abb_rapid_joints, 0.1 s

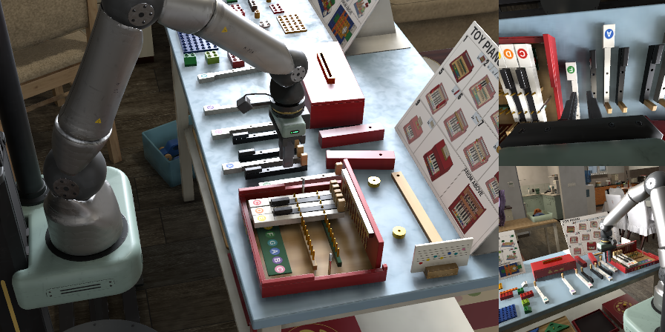R joints 20 17 31 117 -12 48 17, 465 47 63, 0 0 -100, -1 100 0, 18. Torso joints 356. Base. Camera 121 -1170 1059, 17 76 -63, 98 -22 -1
MoveAbsJ [20.2,17.4,30.7,117.5,-12.1,47.9,16.7], vmax, fine, tool0;
g_MoveTo 17.7;
Set_torso [356.0];
Set_base [0.0,0.0,0.0];

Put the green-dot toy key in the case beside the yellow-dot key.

MoveAbsJ [19.7,19.9,29.9,113.4,-13.1,49.7,16.4], vmax, fine, tool0;
Set_base [0.0,0.1,0.0];
